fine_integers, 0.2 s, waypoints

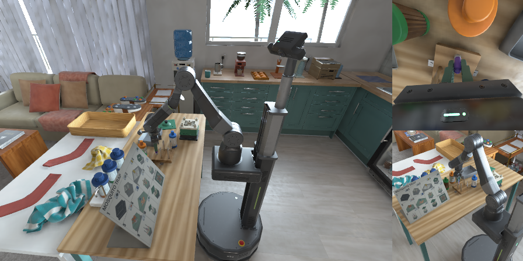R 557 -41 71, 0 0 -100, 34 -94 0, 14. Base. Camera 203 939 876, 7 -84 -55, -100 -8 0
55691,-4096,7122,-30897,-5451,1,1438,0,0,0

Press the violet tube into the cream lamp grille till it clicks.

55659,-4110,8095,-30897,-5453,3,0,2,3,1
